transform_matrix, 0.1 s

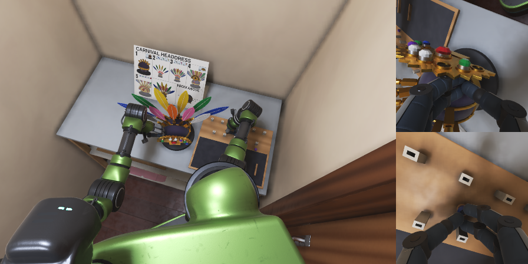R 456 -552 835, -1 -8 -100, -16 -98 9, 0, tips 0 -6 144, 12 11 147, -12 4 145. L 551 -173 942, -20 -54 -82, 25 78 -58, 0, tips 0 8 142, 12 -4 147, -12 -4 147. Base. Camera 33 -152 2022, 39 -17 -91, -39 -92 0
right matrix: 0.987 -0.163 -0.013 0.456 -0.164 -0.983 -0.085 -0.552 0.001 0.086 -0.996 0.835; gripper: 0.000; thumb: 0.000 -0.006 0.144; index: 0.012 0.011 0.147; middle: -0.012 0.004 0.145
left matrix: -0.948 0.247 -0.199 0.551 0.317 0.779 -0.541 -0.173 0.021 -0.576 -0.817 0.942; gripper: 0.000; thumb: 0.000 0.008 0.142; index: 0.012 -0.004 0.147; middle: -0.012 -0.004 0.147
base: 0.000 0.000 0.000

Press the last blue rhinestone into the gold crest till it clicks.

right matrix: 0.987 -0.163 -0.013 0.455 -0.164 -0.983 -0.085 -0.552 0.001 0.086 -0.996 0.839; thumb: 0.000 0.002 0.140; index: 0.012 0.002 0.144; middle: -0.012 0.001 0.144
left matrix: -0.948 0.248 -0.197 0.557 0.316 0.784 -0.534 -0.170 0.022 -0.569 -0.822 0.943; thumb: 0.000 0.000 0.138; index: 0.012 0.003 0.143; middle: -0.012 0.003 0.143
